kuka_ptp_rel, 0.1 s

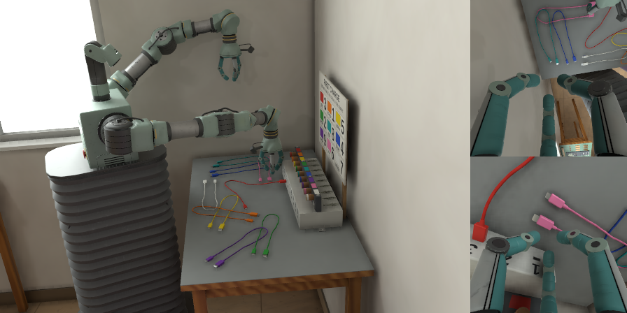R joints 86 0 -105 32 129 -92 -10, 661 -59 49, 1 4 -100, 37 93 4, 28, tips 0 -22 147, 19 11 147, -19 11 147. L joints 130 10 -134 44 -82 121 -110, 600 178 407, 0 0 -100, 0 -100 0, 30, tips 0 23 147, 20 -11 147, -20 -11 147. Torso joints 325. Camera -118 -1737 902, 32 86 -39, 93 -37 -7

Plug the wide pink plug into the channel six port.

R: GRIP(28.5)
L: GRIP(30.5)
